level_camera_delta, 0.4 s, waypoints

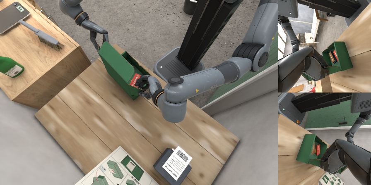R -198 587 440, 3 72 -70, 99 5 9, 0, tips 17 32 123, 23 46 123, 6 48 123, -13 55 120. L -3 587 221, -69 72 10, -20 -5 -98, 0, tips 17 -34 123, 24 -48 123, 6 -50 124, -14 -60 120. Base. Camera 754, -2 94 34, 100 2 0

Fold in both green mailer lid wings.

R506501498500508498500t501515495i499493497m500497499r500500500 L499501504501491499500t501485495i499506497m500503499r500500500 B500500500
